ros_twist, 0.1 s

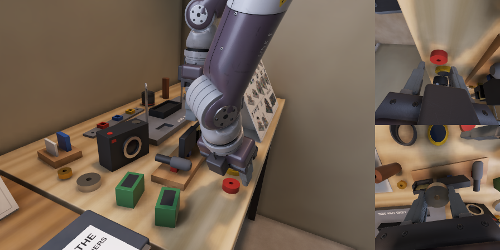R 575 -138 124, 1 0 -100, 0 100 0, 44. L 447 -40 41, -13 -53 -84, 97 -26 1, 52. Base. Camera 397 393 331, 32 -86 -40, -93 -37 5

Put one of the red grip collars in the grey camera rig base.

right_twist: {linear: {x: 0.000, y: 0.000, z: 0.000}, angular: {x: 0.00, y: 0.00, z: 0.00}}
right_gripper: {position: 0.034}
left_twist: {linear: {x: 0.002, y: 0.005, z: -0.063}, angular: {x: 0.00, y: 0.00, z: 0.00}}
left_gripper: {position: 0.052}
cmd_vel: {linear: {x: 0.000, y: 0.000}, angular: {z: 0.00}}
